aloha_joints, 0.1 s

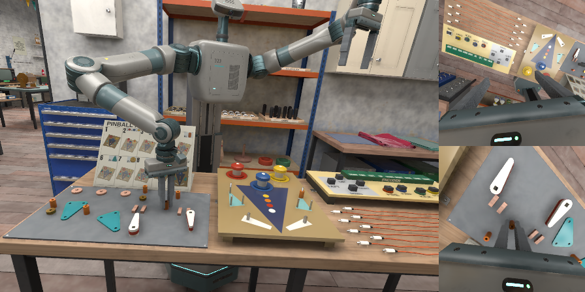R joints 63 66 -94 109 -111 67 43, 482 -412 24, -1 0 -100, 8 -100 0, 15. L joints 120 35 -98 83 -66 103 -131, 632 229 533, 0 0 -100, 0 -100 0, 128. Torso joints 833. Base. Camera 1130 -598 452, -82 48 -30, 48 87 7
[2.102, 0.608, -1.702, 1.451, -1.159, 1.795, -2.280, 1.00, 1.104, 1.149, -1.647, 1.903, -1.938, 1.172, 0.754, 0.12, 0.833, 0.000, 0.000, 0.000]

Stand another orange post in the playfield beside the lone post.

[2.103, 0.608, -1.702, 1.452, -1.158, 1.795, -2.280, 1.00, 1.156, 1.168, -1.618, 1.956, -1.896, 1.244, 0.762, 0.00, 0.833, 0.000, 0.000, 0.000]
